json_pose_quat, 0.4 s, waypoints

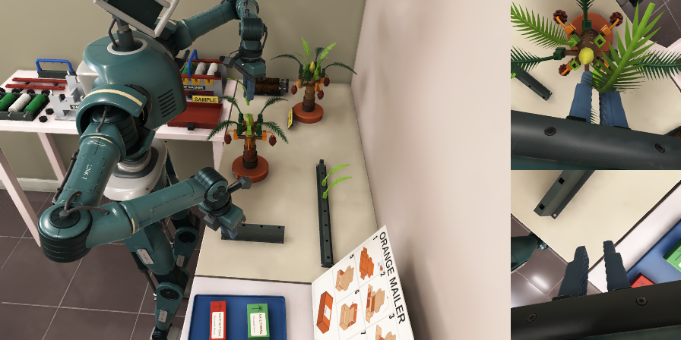R 317 -303 1012, 14 20 -97, 82 -57 0, 19. L 334 121 1162, -5 -4 -100, -56 83 -1, 10. Base. Camera 429 -978 1823, -5 75 -66, 100 7 0
{"right": {"position": [0.317, -0.303, 1.012], "rotation": [0.055, -0.878, -0.463, -0.106], "gripper": 0.019}, "left": {"position": [0.334, 0.121, 1.162], "rotation": [0.028, 0.295, -0.955, 0.013], "gripper": 0.010}, "base": [0.000, 0.000, 0.000]}

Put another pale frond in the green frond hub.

{"left": {"position": [0.319, 0.112, 1.146], "rotation": [0.033, 0.156, -0.987, 0.007], "gripper": 0.000}}
